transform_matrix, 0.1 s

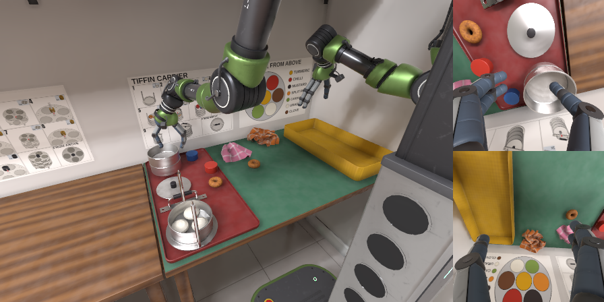R 417 -202 303, 18 0 -98, -17 99 -3, 126, tips 0 -75 146, 12 74 147, -12 74 147. L 575 381 166, 0 0 -100, 38 93 -1, 69, tips 0 44 145, 12 -43 146, -12 -42 147. Base. Camera -228 466 570, 80 -33 -50, -40 -92 -4
right matrix: -0.970 -0.167 0.176 0.417 -0.170 0.985 -0.002 -0.202 -0.173 -0.032 -0.984 0.303; gripper: 0.126; thumb: 0.000 -0.075 0.146; index: 0.012 0.074 0.147; middle: -0.012 0.074 0.147
left matrix: -0.926 0.377 -0.005 0.575 0.377 0.926 -0.005 0.381 0.003 -0.006 -1.000 0.166; gripper: 0.069; thumb: 0.000 0.044 0.145; index: 0.012 -0.043 0.146; middle: -0.012 -0.042 0.147
base: 0.000 0.000 0.000

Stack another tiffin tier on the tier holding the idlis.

right matrix: -0.970 -0.167 0.175 0.417 -0.171 0.985 -0.003 -0.202 -0.172 -0.033 -0.985 0.303
left matrix: -0.852 0.524 0.002 0.634 0.524 0.852 -0.004 0.407 -0.004 -0.002 -1.000 0.160; middle: -0.012 -0.043 0.147
